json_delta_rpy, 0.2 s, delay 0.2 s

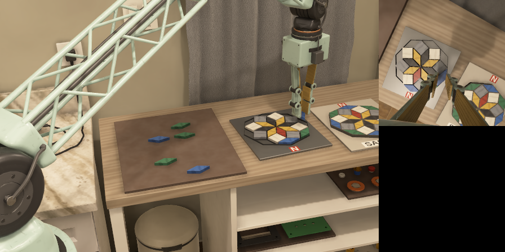R 1017 265 66, -1 1 -100, 100 -4 -1, 25. Camera -43 -733 792, 47 74 -48, 83 -56 -6

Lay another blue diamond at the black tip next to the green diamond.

{"arm": {"position": {"x": 0.1, "y": -0.6, "z": -2.2}, "rotation": {"roll": 0.1, "pitch": 0.1, "yaw": 0.2}, "grip": 0.12}}
